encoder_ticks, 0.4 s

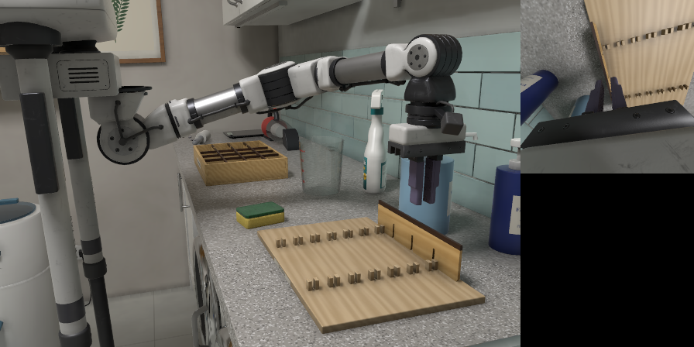R joints 3 106 90 69 75 96 18, 719 -385 1032, 0 1 -100, -100 2 0, 14. Torso joints 629. Base. Camera 290 -968 1248, 24 94 -24, 97 -26 -3
2083,3254,3067,2836,2903,3144,2251,14,629,0,0,2048

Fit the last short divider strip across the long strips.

2125,3244,3079,2785,2915,3139,2260,14,629,0,0,2048
